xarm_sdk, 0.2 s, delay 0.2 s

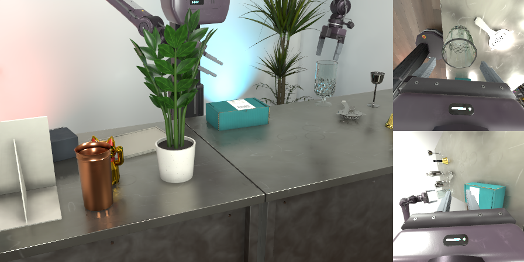R 562 -135 253, 21 84 -50, -3 -51 -86, 36. L 424 462 226, 0 -22 -98, 100 -2 0, 110. Base. Camera 1971 -788 603, -87 35 -36, 38 92 -1
right.set_servo_cartesian([562.5, -134.7, 252.5, -120.4, -5.0, -11.3])
right.set_gripper_position(278)
left.set_servo_cartesian([424.5, 462.3, 226.0, 179.8, 12.7, 88.8])
left.set_gripper_position(850)
base.move(0.0, 0.0, 0.0)

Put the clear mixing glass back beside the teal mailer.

right.set_servo_cartesian([562.7, -134.6, 252.4, -120.4, -5.0, -11.3])
left.set_servo_cartesian([424.7, 465.4, 181.1, 179.8, 12.7, 88.8])
